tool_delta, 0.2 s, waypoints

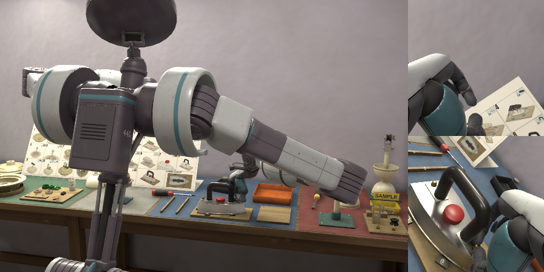R 143 618 1692, 0 100 -1, -31 1 95, 0, tips 22 45 133, 30 70 136, 8 54 85. L -162 335 2027, 11 93 35, -29 37 -88, 5, tips 25 -40 134, 26 -77 136, 9 -54 92. Base. Camera 677, 0 20 98, 100 0 0

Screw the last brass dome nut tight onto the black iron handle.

R503499501500500499500t505516491i501483489m500501499 L500500500500500500499t500501500i500500500m500500499 B500500500
